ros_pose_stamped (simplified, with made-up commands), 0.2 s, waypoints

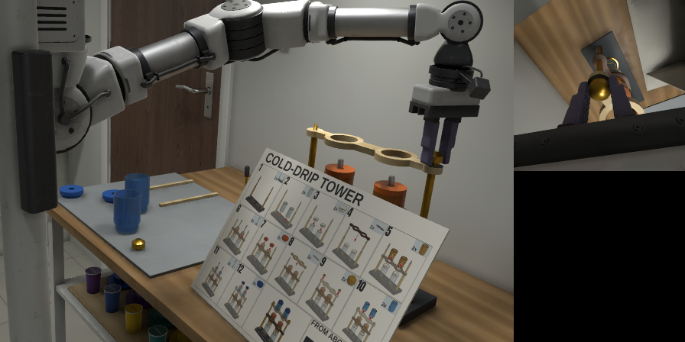R 722 -404 303, 0 0 -100, -89 45 0, 27. Base. Camera -218 -710 548, 77 56 -30, 60 -79 8
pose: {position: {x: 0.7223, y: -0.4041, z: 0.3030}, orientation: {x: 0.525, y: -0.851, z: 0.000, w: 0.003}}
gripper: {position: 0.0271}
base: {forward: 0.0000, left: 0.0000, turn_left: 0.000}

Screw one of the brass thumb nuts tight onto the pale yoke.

pose: {position: {x: 0.7223, y: -0.4041, z: 0.3030}, orientation: {x: 0.295, y: -0.955, z: 0.004, w: 0.001}}
gripper: {position: 0.0189}
